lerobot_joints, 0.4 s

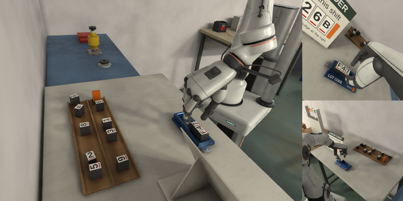R joints -26 -14 131 -58 59 53, 474 81 920, -7 -13 -99, 93 -37 -2, 23, tips 21 35 177, 22 98 178, 9 62 95, -14 59 85, -31 57 77. Torso joints 393. Base. Camera 966 332 1316, -61 -58 -54, -72 69 7
{"j1.pos": -25.6, "j2.pos": -14.3, "j3.pos": 131.4, "j4.pos": -57.5, "j5.pos": 58.7, "j6.pos": 52.7, "grip.pos": 17, "thumb_x.pos": 21.3, "thumb_y.pos": 35.2, "thumb_z.pos": 176.7, "index_x.pos": 21.7, "index_y.pos": 98.0, "index_z.pos": 178.1, "middle_x.pos": 9.3, "middle_y.pos": 61.9, "middle_z.pos": 95.2, "ring_x.pos": -13.8, "ring_y.pos": 58.8, "ring_z.pos": 85.2, "little_x.pos": -31.0, "little_y.pos": 56.9, "little_z.pos": 76.8, "t1.pos": 393.4, "forward.pos": 0.0, "left.pos": 0.0, "turn_left.pos": 0.0}

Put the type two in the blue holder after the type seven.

{"j1.pos": -13.5, "j2.pos": -12.7, "j3.pos": 125.9, "j4.pos": -46.8, "j5.pos": 44.1, "j6.pos": 44.0, "grip.pos": 11, "thumb_x.pos": 21.4, "thumb_y.pos": 43.1, "thumb_z.pos": 175.6, "index_x.pos": 21.4, "index_y.pos": 90.7, "index_z.pos": 177.0, "middle_x.pos": 9.2, "middle_y.pos": 61.6, "middle_z.pos": 105.3, "ring_x.pos": -13.8, "ring_y.pos": 56.8, "ring_z.pos": 93.2, "little_x.pos": -30.2, "little_y.pos": 55.6, "little_z.pos": 84.3, "t1.pos": 393.4, "forward.pos": 0.0, "left.pos": -0.1, "turn_left.pos": 0.0}
